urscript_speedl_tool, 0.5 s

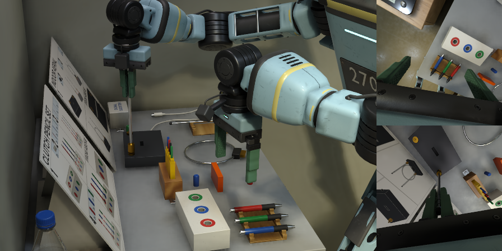R -153 583 1510, 0 100 0, 96 0 -27, 7. L 94 584 1118, 0 100 0, -45 0 89, 110. Base. Camera 795, 0 41 91, 100 0 0

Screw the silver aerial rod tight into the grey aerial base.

speedl(in_tool([0.000, 0.000, -0.001, -0.01, 0.00, 0.41]), a=5) # right
rq_move(214) # right
speedl(in_tool([0.000, 0.000, 0.000, 0.00, 0.00, 0.00]), a=5) # left
rq_move(0) # left
set_base([0.000, 0.000, 0.000])
